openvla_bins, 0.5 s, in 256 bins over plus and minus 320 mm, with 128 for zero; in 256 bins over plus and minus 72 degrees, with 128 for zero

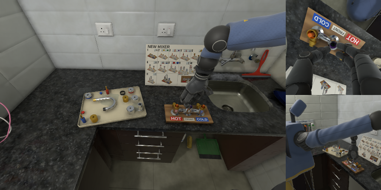R 268 44 697, -1 71 71, -92 27 -28, 16, tips 0 -20 177, 15 19 178, -15 18 178. Base. Head -6 44. Camera 619, 0 -72 -70

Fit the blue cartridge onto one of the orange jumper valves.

122 121 120 128 125 126 27 128 128 128 128 128 128 128 128 128 128 128 128 128 128
